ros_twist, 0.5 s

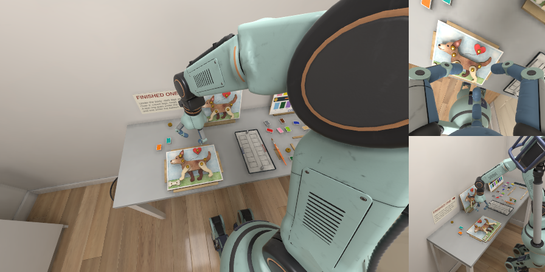R 396 161 181, 1 0 -100, -12 -99 0, 57, tips 0 -36 137, 31 18 137, -32 18 137. Base. Camera 46 195 665, 57 -12 -81, -21 -98 0

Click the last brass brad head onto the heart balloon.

twist: {linear: {x: -0.101, y: 0.059, z: 0.001}, angular: {x: -0.01, y: 0.00, z: 0.15}}
gripper: {position: 0.056}
thumb: {thumb_x: 0.000, thumb_y: 0.000, thumb_z: 0.000}
index: {index_x: 0.000, index_y: 0.000, index_z: 0.000}
middle: {middle_x: 0.000, middle_y: 0.000, middle_z: 0.000}
cmd_vel: {linear: {x: 0.000, y: 0.000}, angular: {z: 0.000}}
